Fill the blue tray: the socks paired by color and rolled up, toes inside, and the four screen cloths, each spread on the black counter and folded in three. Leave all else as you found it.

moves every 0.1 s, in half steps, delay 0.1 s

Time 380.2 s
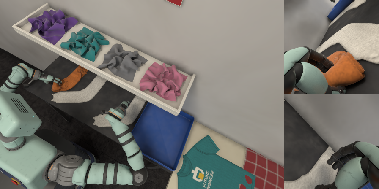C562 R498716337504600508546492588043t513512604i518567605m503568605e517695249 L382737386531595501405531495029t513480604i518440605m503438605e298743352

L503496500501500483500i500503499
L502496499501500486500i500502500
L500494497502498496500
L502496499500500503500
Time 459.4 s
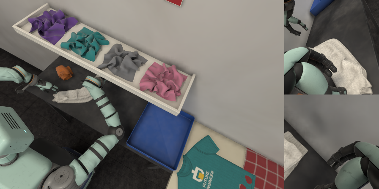C562 R464718382503600506546493588043t513511605i518567605m503567605e488704299 L385721364500600500400500491031t513482604i518439605m504439605e290677354

R544494434i500503500
R553492424t500496500i500504500m500504500 L502496496
R552492425500500500500t500498500i500502500m500502500
R550494426t500496500i500504500m500504500
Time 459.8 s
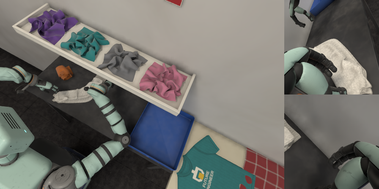C562 R473717369503600507546492588048t512509605i518570605m503570605e497706290 L385721364500600500400500491031t513482605i518439605m504439605e289677354

R550494426t500498500i500502500m500502500
R550494426500500500500t500495500i500505500m500505500
R550492426t500497500i500502500m500502500
R550492426t500495500i500505500m500505500
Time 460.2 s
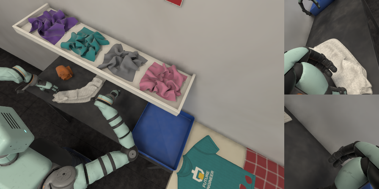C562 R486717352504600508546491588057t512505605i518574605m503574605e509705269 L385721364500600500400500491031t513482605i518439605m504439605e289677354

R550494426t500497500i500503500m500503500
R552494425t500495500i500505500m500505500e523496415
R546494430e516496419 Le504498502
R528496456
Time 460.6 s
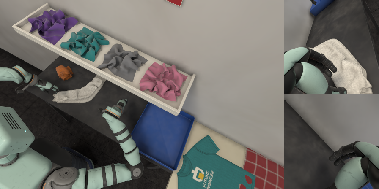C562 R496716336503600508546491588066t512500605i518579605m503579605e514703250 L385721364500600500400500491031t513482605i518439605m504439605e290676354

R510494484
hold
hold
hold
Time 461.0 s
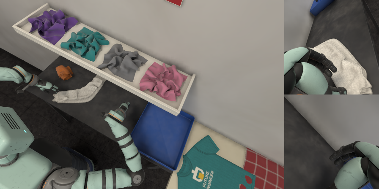C562 R498716334504600508546492588068t512499605i518579605m503579605e515703248 L385721364500600500400500491031t513482605i518439605m504439605e290676354

R499496496502500499500
R514496486 L497508497500500494500t500503500i500498500m500498500
R541494468 L499528498501500486500
R559492455 L500542497503500482500t500505500i500495500m500495500
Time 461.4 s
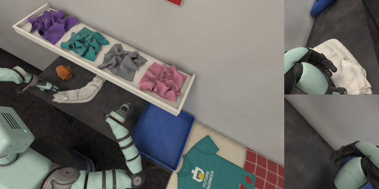C562 R500716333504600508546491588068t512499605i518579605m503579605e515702246 L386723364503600500400503491033t513483605i518438605m504438605e289676354

R564492452e498498442 L499546496503500482500
R549492462e498502457 L499538496501500486500
R523496481e498502486 L499526498501500492500
L498518501i500501500
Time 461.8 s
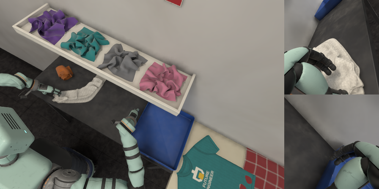C562 R512714324504600508546491588068t512499605i518579605m503579605e515701233 L386732363514599501401514491041t513487605i518434605m504434605e285679351

L500516500m500501500
L500516497t500499500i500501500
L499514498
L499510498m500499500
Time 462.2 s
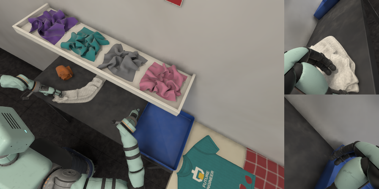C562 R512715324504600508546491588068t512499605i518579605m503579605e515701232 L386736364515599502402515491040t513487604i518435605m504434605e285681352

L502504499500500497500t500495500i500503500m500501500
L504500499500500494500t500498500i500502500m500502500
L504500499t500495500i500504500m500504500
L504500499500500497500t500495500i500505500m500504500
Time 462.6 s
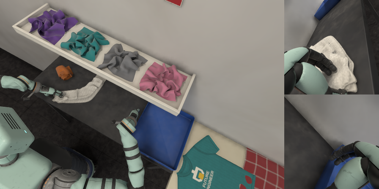C562 R512714324504600508546491588068t512499605i518579605m503579605e515701232 L387737364517599502402517491037t512486605i518437605m504435605e285682352

L504500499500500494500m500504500
L504502499500500494500t500495500i500505500m500504500
R499496498 L503502500502500493500t500495500i500504500m500504500
L503502500501500492500i500505500m500504500
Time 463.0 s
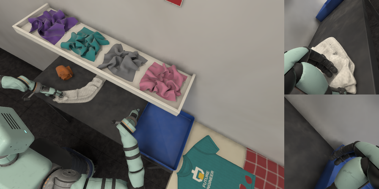C562 R512714324504600508546491588068t512499605i518579605m503579605e515701232 L388737364520598502402520491029t512483605i518442605m504440605e286683352

L504502499501500492500t500495500i500504500m500504500
L504502499501500492500t500495500i500505500m500504500
L504502499501500492500t500495500m500504500
L503502500501500492500t500495500m500504500
